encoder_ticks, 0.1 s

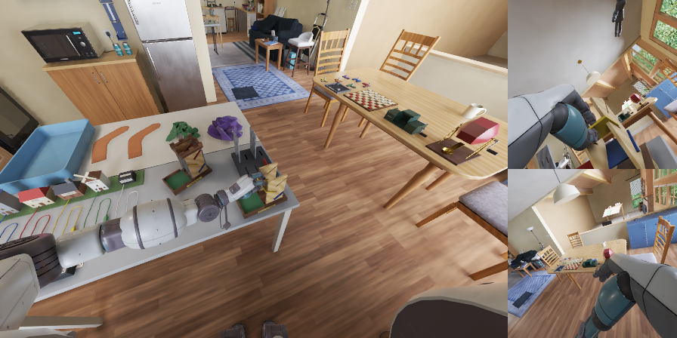R joints -14 55 86 138 71 -99 90, 338 -593 608, 72 31 -61, 36 -93 -5, 119, tips 21 -14 152, 30 130 154, 6 130 155. L joints 51 44 -82 107 64 21 -21, 567 -75 132, 47 -70 -53, -20 50 -84, 0, tips 21 -47 153, 29 -67 154, 6 -68 154. Torso joints 553. Base. Head -4 48. Camera 127 -6 731, 66 -5 -75, -8 -100 0
1887,2679,3023,3616,2855,919,3070,119,21,-14,152,30,130,154,6,130,155,2630,2554,1116,3264,2774,2282,1812,0,21,-47,153,29,-67,154,6,-68,154,553,0,0,2048,1999,2598

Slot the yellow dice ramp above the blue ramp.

1887,2679,3023,3615,2856,919,3069,119,21,-14,152,30,130,154,6,130,155,2627,2534,1117,3246,2772,2280,1808,0,23,-63,147,29,-56,150,6,-62,152,553,0,0,2048,1998,2598
